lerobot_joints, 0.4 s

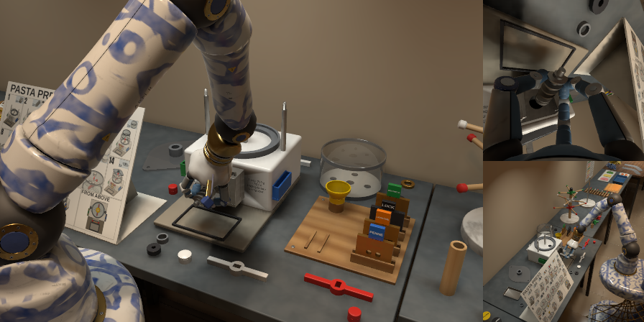R joints 55 40 33 119 29 25 -129, 492 -73 100, 31 44 -84, 20 84 51, 16, tips 0 -35 145, 5 4 146, -5 4 145. Torso joints 570. Base. Camera -327 -366 654, 85 20 -48, 22 -98 -2
{"j1.pos": 54.6, "j2.pos": 39.8, "j3.pos": 32.7, "j4.pos": 118.8, "j5.pos": 29.2, "j6.pos": 25.2, "j7.pos": -128.6, "grip.pos": 11, "thumb_x.pos": 0.0, "thumb_y.pos": -34.8, "thumb_z.pos": 145.5, "index_x.pos": 4.6, "index_y.pos": 4.3, "index_z.pos": 145.8, "middle_x.pos": -5.1, "middle_y.pos": 4.0, "middle_z.pos": 144.8, "t1.pos": 570.3, "forward.pos": 0.0, "left.pos": 0.0, "turn_left.pos": 0.0}

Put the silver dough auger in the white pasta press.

{"j1.pos": 53.7, "j2.pos": 40.7, "j3.pos": 32.0, "j4.pos": 117.1, "j5.pos": 28.9, "j6.pos": 25.5, "j7.pos": -127.8, "grip.pos": 20, "thumb_x.pos": 0.0, "thumb_y.pos": -6.5, "thumb_z.pos": 133.9, "index_x.pos": -27.2, "index_y.pos": -15.6, "index_z.pos": 114.1, "middle_x.pos": 25.1, "middle_y.pos": -14.6, "middle_z.pos": 115.0, "t1.pos": 570.3, "forward.pos": 0.0, "left.pos": 0.0, "turn_left.pos": 0.0}
